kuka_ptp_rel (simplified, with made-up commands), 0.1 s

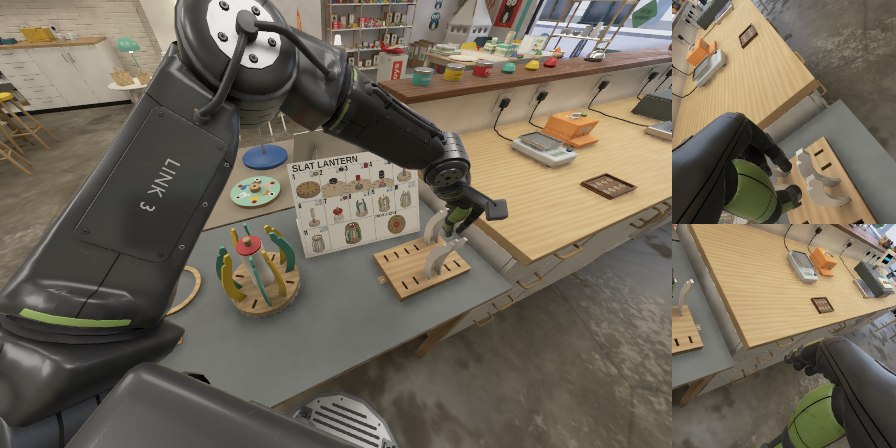R joints -4 103 44 128 93 -93 58, 351 -342 1196, 1 0 -100, 97 -25 1, 96, tips 15 -12 123, 21 106 124, 4 106 125, -13 107 122, -28 104 102. L joints 124 -4 -130 83 117 -24 26, 506 -134 1032, 2 0 -100, -64 77 -2, 6, tips 15 -31 124, 15 -62 126, 7 -43 74, -10 -41 66, -21 -39 60. Torso joints 436. Base. Head 17 46. Camera 99 20 1406, 67 21 -72, 30 -96 0

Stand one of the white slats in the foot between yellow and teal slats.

R: PTP_REL {A1 -0.02, A2 -0.04, A3 -0.03, A4 0.04, A5 -0.06, A6 0.02, A7 0.02}
L: PTP_REL {A1 -0.83, A2 -0.01, A3 0.11, A4 0.20, A5 -2.65, A6 0.08, A7 2.36}
L: GRIP(6.3)
